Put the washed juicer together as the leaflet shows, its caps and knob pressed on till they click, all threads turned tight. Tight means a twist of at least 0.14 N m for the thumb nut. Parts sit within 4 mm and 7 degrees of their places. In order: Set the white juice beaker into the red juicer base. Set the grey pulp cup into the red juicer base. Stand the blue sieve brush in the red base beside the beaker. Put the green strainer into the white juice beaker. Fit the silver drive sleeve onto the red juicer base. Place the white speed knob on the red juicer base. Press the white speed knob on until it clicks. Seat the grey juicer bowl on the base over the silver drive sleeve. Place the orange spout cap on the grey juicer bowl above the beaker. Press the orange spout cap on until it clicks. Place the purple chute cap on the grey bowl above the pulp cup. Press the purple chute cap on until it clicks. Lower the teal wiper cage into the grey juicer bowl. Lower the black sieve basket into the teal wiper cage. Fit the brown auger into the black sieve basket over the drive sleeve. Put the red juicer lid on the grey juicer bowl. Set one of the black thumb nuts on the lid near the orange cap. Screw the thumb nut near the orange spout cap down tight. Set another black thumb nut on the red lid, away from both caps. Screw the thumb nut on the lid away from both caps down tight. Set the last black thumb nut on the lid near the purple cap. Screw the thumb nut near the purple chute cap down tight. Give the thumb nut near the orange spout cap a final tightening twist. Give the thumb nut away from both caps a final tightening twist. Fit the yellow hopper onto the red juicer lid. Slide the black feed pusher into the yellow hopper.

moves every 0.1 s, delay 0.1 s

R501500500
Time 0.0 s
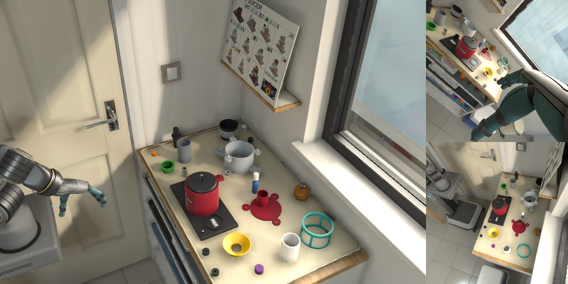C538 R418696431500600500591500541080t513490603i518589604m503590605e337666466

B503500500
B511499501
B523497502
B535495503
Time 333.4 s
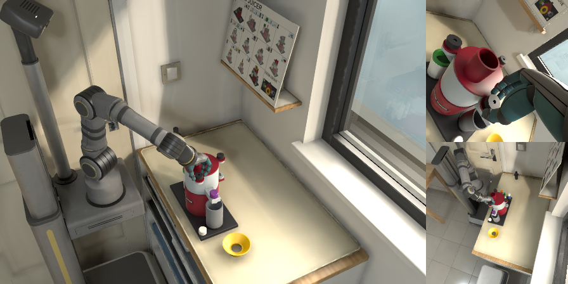C538 R489735504499600499565501576028t513519605i518560606m503560605e408678523

R500500499501460500500
hold
hold
hold
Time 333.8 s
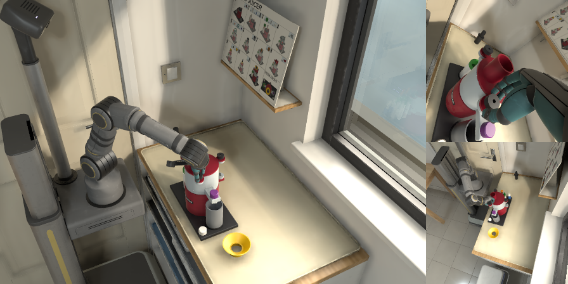C538 R489736504500600500515500599028t513519605i518560606m503560605e420682516

hold
R500500500500501500500t500504500i500495500m501496500
R500500500500504500500t500510500i500494500m501490500
R500500501500513500500t500511500i500494500m500490500
R500500501500525500500t500500499i500498500m500495500
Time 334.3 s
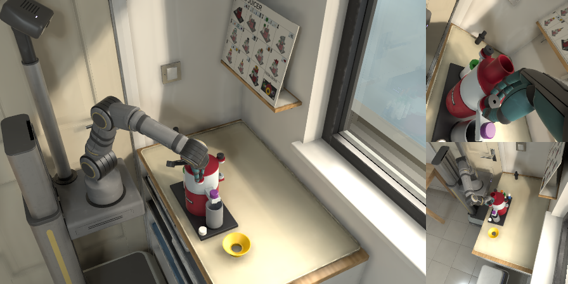C538 R488736504500600500516500599022t513522605i518557606m504556605e420682516

R500500501500541500500t501505498i499496498m500499498
R500500501500554500500t502510497i499493498m500498498
R501500501500562500500t502515496i499491497m500497498
R501499501500565500500t502515496m500496498
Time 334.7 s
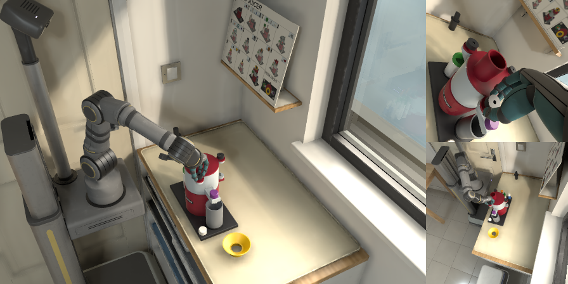C538 R488736504500600500557500582020t512522604i518555605m503555605e410679522

R501499501500565500500m500495498
R501499501500565500500
R502499501499565500500i500491497e474503533
R502499501499565499500
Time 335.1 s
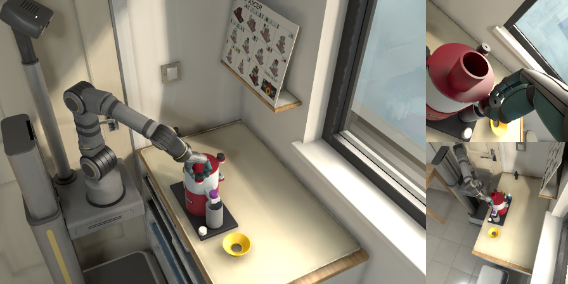C538 R488736505499600501599501516019t512523604i517555605m503555605e395677532

R502499501499565499500
R502499500499565499500
R502500500499565500500e526505525
R502499500499565500500
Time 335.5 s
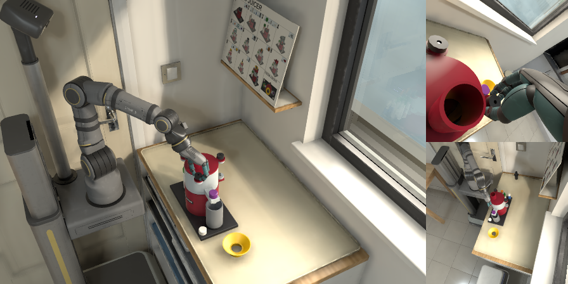C538 R489736505500600501586501448019t512523604i518554605m503555605e393679544

R502499500499558500500e537500498
R502499500499550500500e536499489
R501497500500545500500e538505503
R501497500500550500500e549518525
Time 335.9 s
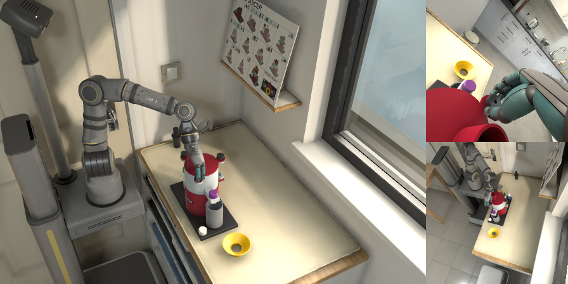C538 R489736504500600500527500404019t511523604i518554605m503555605e405679546

R501499500500555500500
R502502500500542501500
R501502500501522501500
hold
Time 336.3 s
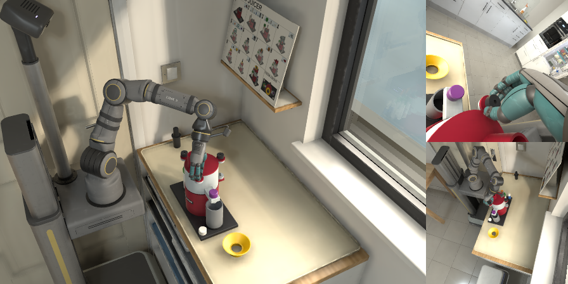C538 R489736504500600499460499408018t512524604i518555605m503555605e423687555

R500499501
hold
hold
R500499501500499500500t502510497i499492498
R500499501500496500500t501504499i500497499m500498499
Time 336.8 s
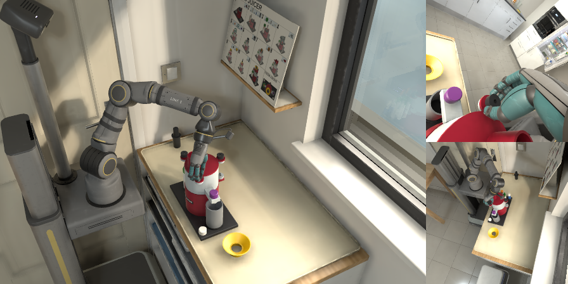C538 R489736504500600500455500411018t513524604i518555605m503555605e425688555

R500499501500487500500t500499500i500501500m500501500
R500498501500475500500t500499500i500501500
R500498501500462500500t499498500i500501500m500502500
R500499500500452500500t499497500i500502500m500502500e450479479
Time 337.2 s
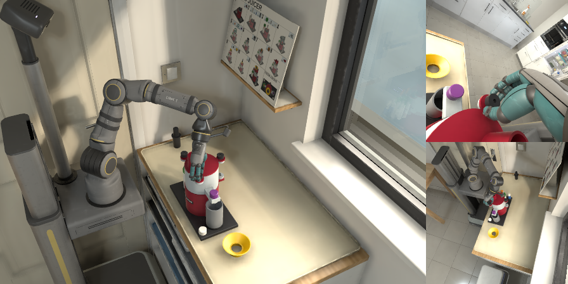C538 R489736504500600500472500404022t513523604i518558605m503557605e421686554

R500501500500444500500i500502500m500503500e449486489
R500502500500439501500e452493496
R500501501500436500500t500498500m500502500
R500499500500434500500
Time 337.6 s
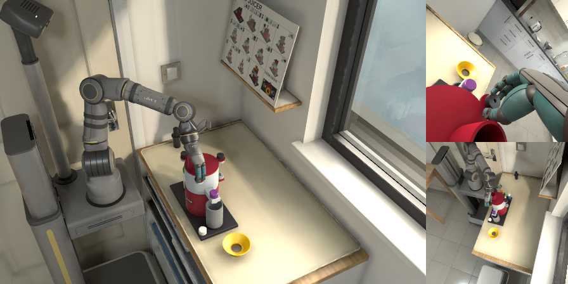C538 R489736505500600500531500405026t512520604i518559605m503559605e403680550

R500499499500434499500m501501500
R500499499500434500500i499500500m501500500
R500500498500434500500
R500500498500433500500
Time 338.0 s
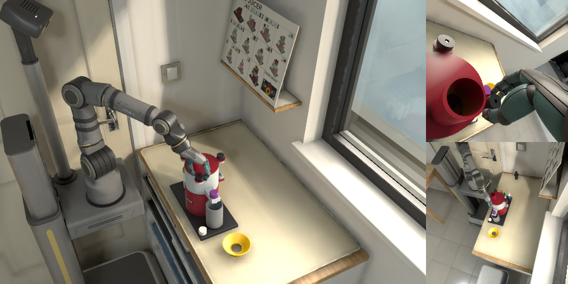C538 R488736505499600501594501467028t512519604i518560605m503560605e392679541

R501500498500433499500
R501499499500433499500
R501499499500433499500
R501500499500433499500
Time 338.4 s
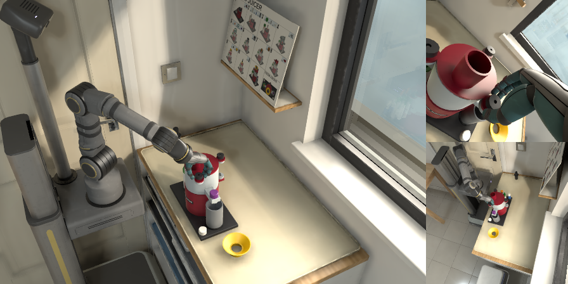C538 R488736505499600500588501547028t512519604i518560605m504560605e398677529

R500500499500433499500
R500500499500433499500e550515471
R500500500501448500500
R500500499501470500500
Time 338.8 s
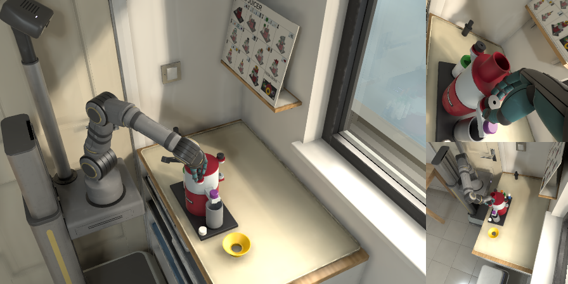C538 R488736504500600499525501597028t512519604i518560605m504560605e416680519

hold
hold
hold
Ri500499500m500499500
R500500501500502500500t500506500i500493500m500494500
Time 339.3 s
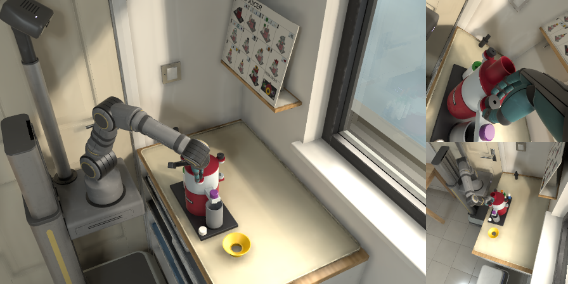C538 R488736504500600500509500600028t512519604i518560605m504560605e421682516

R500500501500504500500t500511500i500489500m500489500
R500500501500513501500t501504499i500497499m500499499
R501500501500525501500t501507498i500497498m500500499
R501500501500542500500t502513496i500494497m500499498
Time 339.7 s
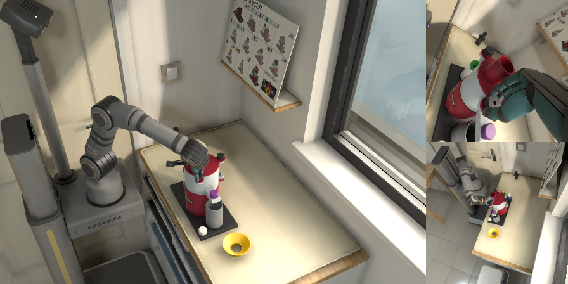C538 R488736504500600500515500599020t512522605i518554606m503555606e420682517

R501500501499555500500m500497499
R501499502499563500500i499493498m500496499
R501499502500566500500t502512497m500495499
R501499501500567499500i499492498
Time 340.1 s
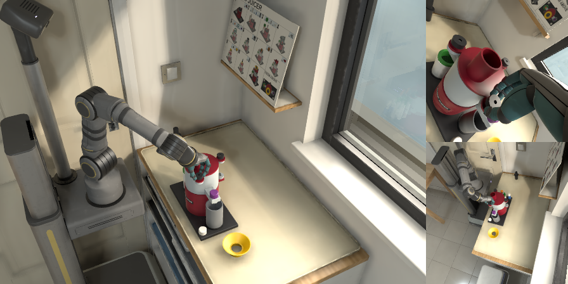C538 R488736505499600500576501565019t512523604i518555605m503556605e407678524

R501500501500567499500
R502500500500566500500
R502499500500564500500e487505534
R502499500499564500500
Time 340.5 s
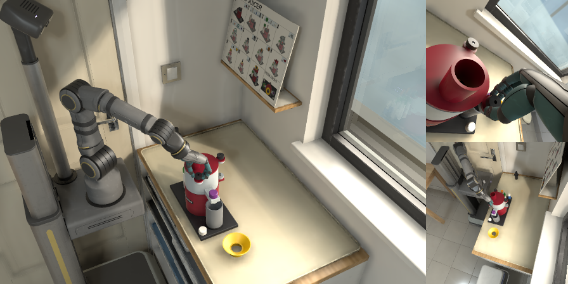C538 R488736505499600501599501489019t512523604i518554605m503556605e392677534

R502500500499564500500
R502500500499565500500
R502500499499565500500e532501509
R502500499499555500500
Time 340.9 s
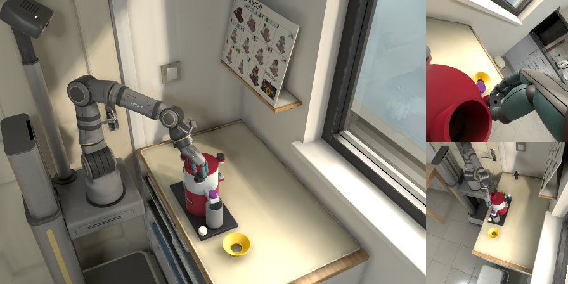C538 R489736505499600501562501422019t512524604i518555605m503556605e395679545

R501499500499541500500
R501500500500529500500
R500500500500524500500e515495457
R500499501501522500500e516498427
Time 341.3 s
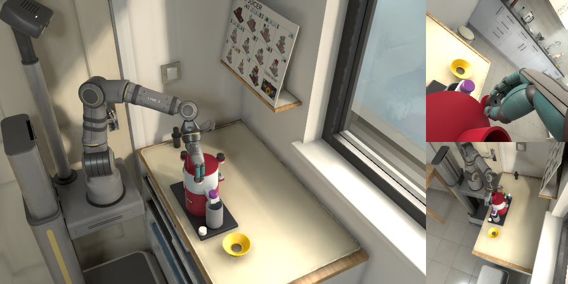C538 R489736504499600500516500401019t512524604i518555605m503556605e404679542

R501498500501523499500e521504419
R501499500501535499500e537516426
R501500500500548500500t502510498i500493498
R501502500499543502500t502509498i500494498m500496498
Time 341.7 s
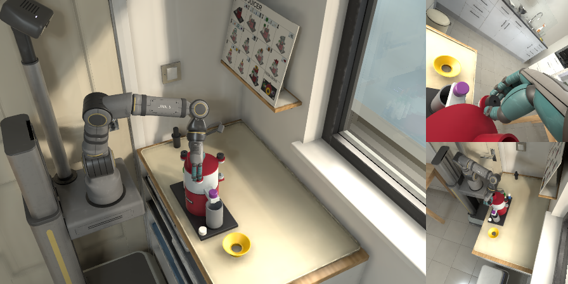C538 R489735505501600501488501401019t512524604i518555605m503556605e412679517

R501502500499525502500t502510497
Rt502511497i499492498m500495498
Rt502512497
Rm501494498
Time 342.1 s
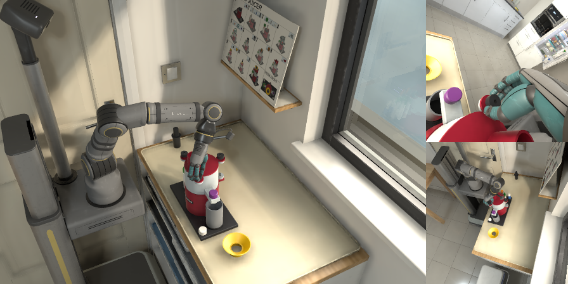C538 R489736504500600500452500412019t512524604i518555605m503556605e423685510

Rt502510498i499492498m501495499
R500500501500499500500t501504499i500497499m500498499
R500500501500497500500t500499500i500501500m499500500
R500500501500489500500t500499500m499501500
R500500501500479500500t500498500i500502500m500502500
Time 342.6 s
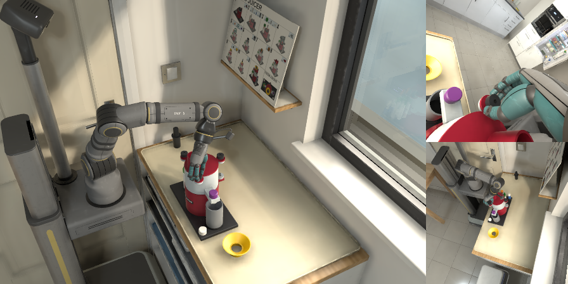C538 R489736504500600500453500412020t513524604i518556605m503557605e423685511

R500499501500473500500t500498500i500502500m500503500
R500499501500472500500t500497500i500502500
R500499501500473500500i500502500
R499500501500474500500i500501500
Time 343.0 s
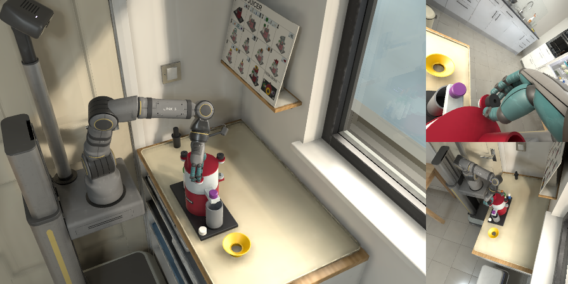C538 R489736504500600500476500403024t513522604i518559606m503559605e415681516

R500501501500473500500e473493572
R500502500500463501500t500499500m501500500
R501500500501449500500
R500497499501438499500t500498500
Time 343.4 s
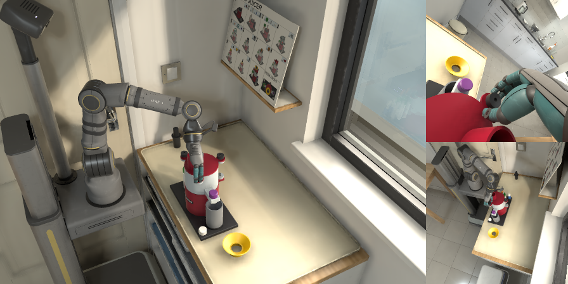C538 R488737505499600500516500401027t513520604i518560606m503560605e405678537

R500497499501433498500t499498500
R500497499500433498500
R501499499499434499500
R501500498499435499500
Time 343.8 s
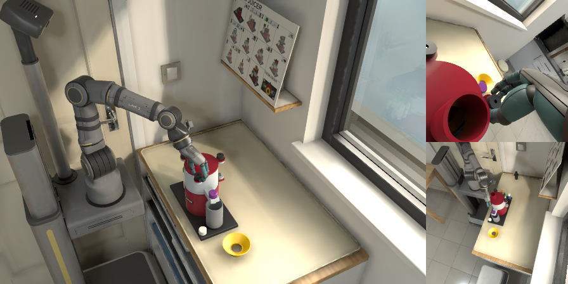C538 R488736505499600501575501434029t513519604i518560606m504560605e392679543

R501501498500435500500
R501501498500434500500
R501500499500432499500
R501500499500432499500
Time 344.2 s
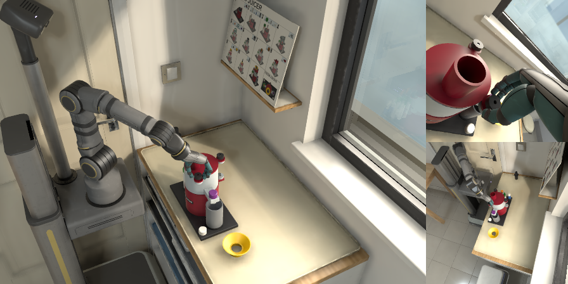C538 R488736505499600500600501508029t513518604i518560606m504560605e394677531

R500499499500431499500
R500500499500431500500
R500500499501431500500e553517473
R500501499501445500500
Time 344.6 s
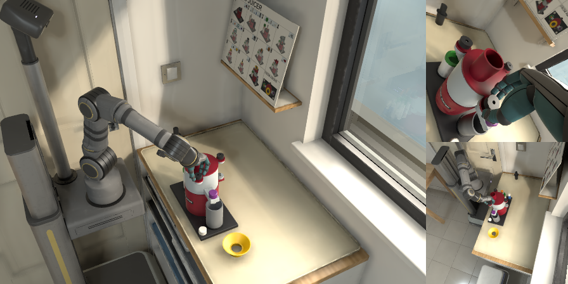C538 R488736504500600499551501586029t513518604i518560606m504560605e412679522

R500500499501467500500
hold
hold
hold
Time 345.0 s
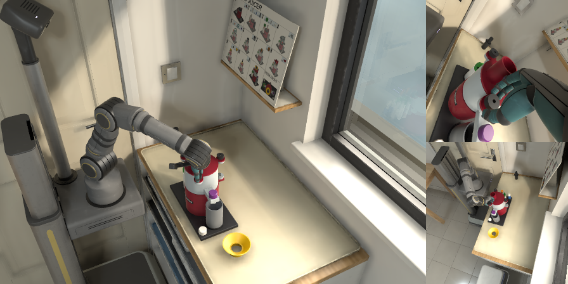C538 R488736504500600500503500600029t513518604i518560606m504560605e423683516

R501500501500502500500t500503500i500496500m500497500
R501500501500504500500t500508500i500491500m500491500
R500500501500513500500t500505500i500495500m500496500
R500500500500525500500t500505499i499497499m500498499
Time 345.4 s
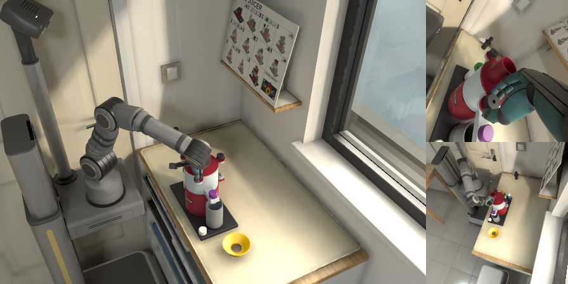C538 R488736504500600500505500600024t513521604i518557606m504558606e422683517

R500500501500543500500t501509498i499495498m500500499
R500500501500557500500t502512497i499493498m500498499
R500499502500565500500m500498499
R500499502500568500500t503513497i500491498m500496499
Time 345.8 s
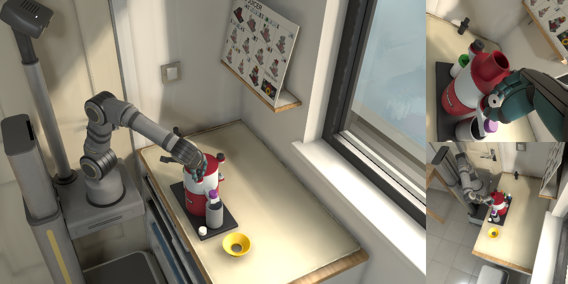C538 R488736504500600500548500588020t512523604i518555605m504555605e413679521

R500500502500568500500
R501500502500568500500t503514496i499490497
R501500501500566500500m500495498
R501499501499564500500e483504532
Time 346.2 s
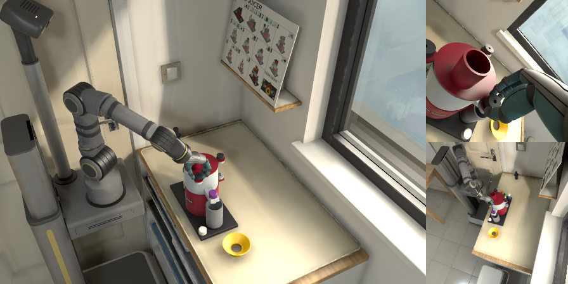C538 R488736505499600501598501522019t511524604i518555606m503555605e394677531

R501499501499563500500t504512497
R502500501499563500500
R502500501499564500500
R501500500499566500500e531500509
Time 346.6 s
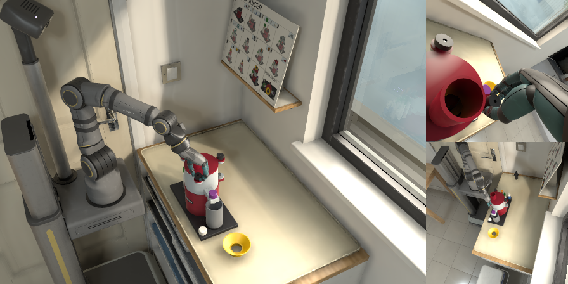C538 R488736505500600501584501446018t511524604i518556606m503555605e391679542

R501500500499562501500
R501500500499554501500
R500499501499546501500
R500498500500547499500e540506415
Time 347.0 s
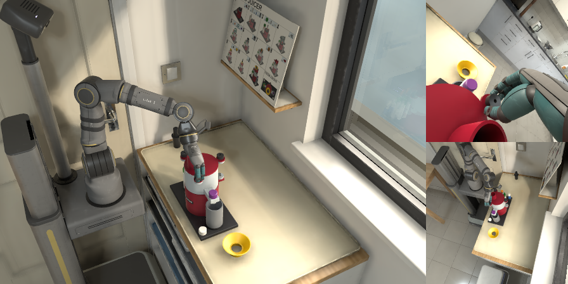C538 R488736505500600501524501403018t512524604i518556606m503555605e403678540

R501498500500554499500
R501500500499554500500
R501501500499537502500
R500500500499517502500
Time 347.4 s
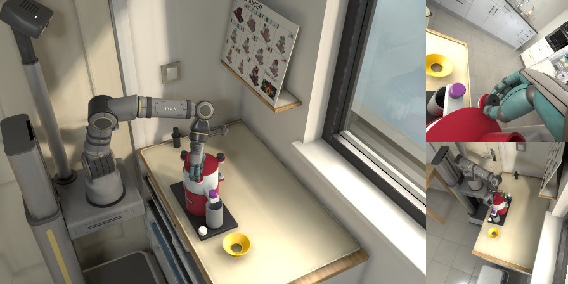C538 R488736505502600501471502404018t513524604i518556606m503555605e419682514

hold
hold
hold
R500499501500499500500t501507498i500493498m500498499
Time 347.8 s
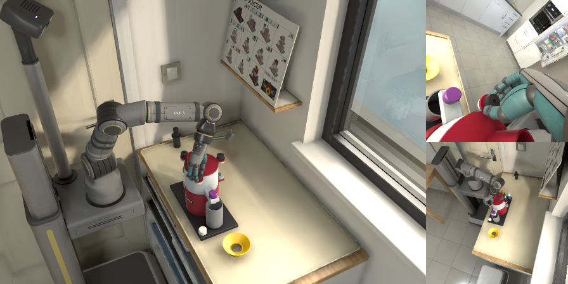C538 R488736504500600500450500414018t513524604i518556606m503555605e423684512

R500499501500496500500t500501500i500499500m500499500
R500499501500487500500t500499500i500501500m500501500
R500500501500477500500t500498500i500502500m500502500
R500499500500466500500t500498500i500502500m500502500
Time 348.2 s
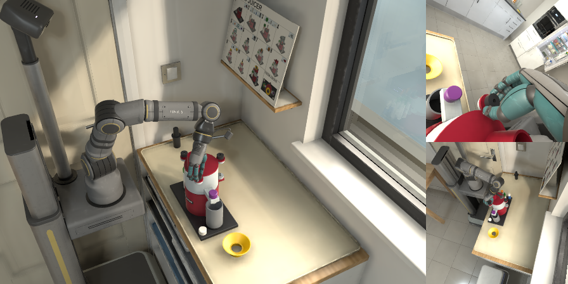C538 R488736504500600500455500411021t514523605i518557606m503555605e422683513

R500499501501460500500t500497500i500502500m500503500
R500501501500455501500t500497500i500503500m500503500
R500502501500448501500m500502500e456497585
R500501500500439500500
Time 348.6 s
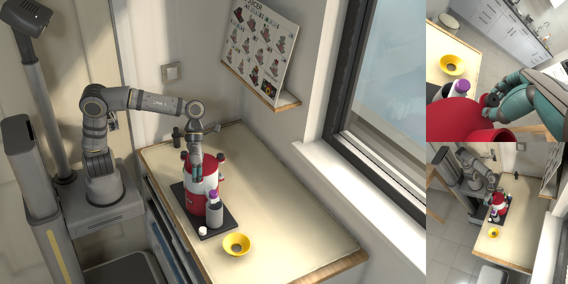C538 R488736505499600501507501400027t514520605i518561606m503559605e408678527

R500498500501433498500t499499500
R500497500500430498500t498498500
R501497499500432498500i500499500
R501499499499434499500
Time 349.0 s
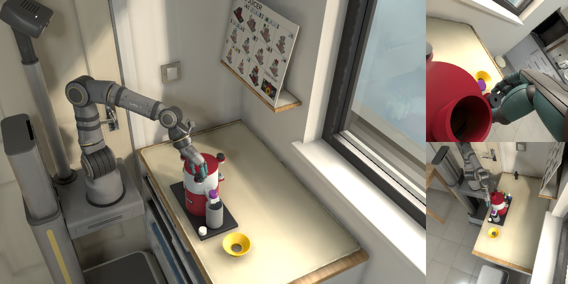C538 R488736505499600501577501437029t514519604i518562606m503560605e394679544

R501500499500435499500
R501500499500434499500
R501500498500432499500
R501500498500431499500
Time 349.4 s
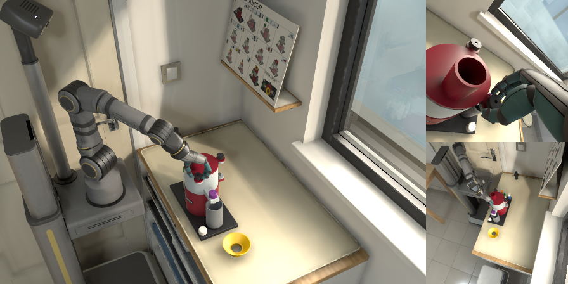C538 R487736505499600501599501512028t513519604i518561606m503560605e391678533

R501500499500430499500
R501500499500430499500
R500500499500430500500m501500500
R500500499500430500500e554518475
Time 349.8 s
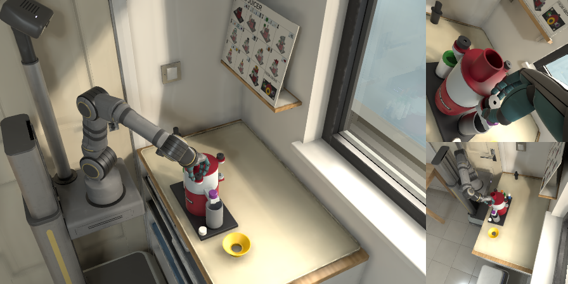C538 R488736505500600500555500583028t513519604i518561606m503560605e408678524

R500501500500445500500
R500500499501468500500
hold
hold
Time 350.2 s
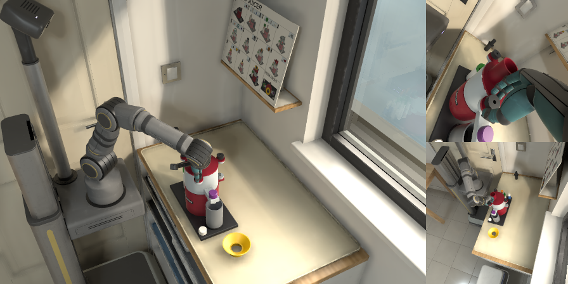C538 R488736504500600500498500600029t513519604i518561606m504560605e423683517

hold
Ri500497499
R500500501500502500500t499506500i500493499m500494500
R500500501500504500500t499511500m500489500
R500500501500513500500
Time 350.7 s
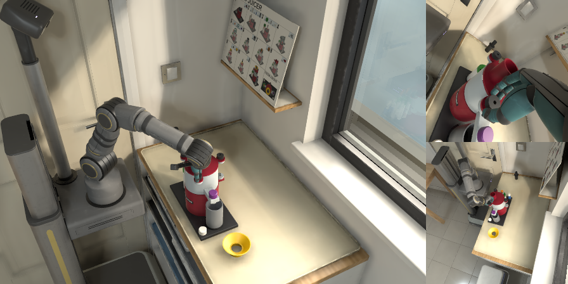C538 R487736504500600500498500600023t513521604i518557605m504557605e424683517

R501500501500525500500t500499500i500496500m500501500
R501500501500543500500t501504498i500499499m500498498
R501501501500558500500t502510497i499496499m500496498
R500500501500567500500t502514496i499495498m500495498
